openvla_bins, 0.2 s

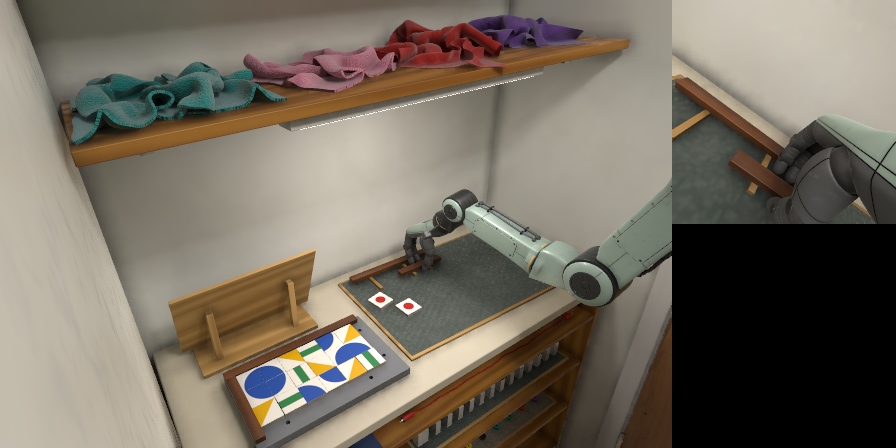R 251 113 1285, 6 87 48, -48 -40 78, 30, tips 19 32 149, 31 81 150, 8 81 149, -14 49 79. Camera 769, -6 -88 -48

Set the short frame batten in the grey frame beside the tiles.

128 128 128 128 128 128 46 128 131 128 127 124 128 128 125 128 128 128 128
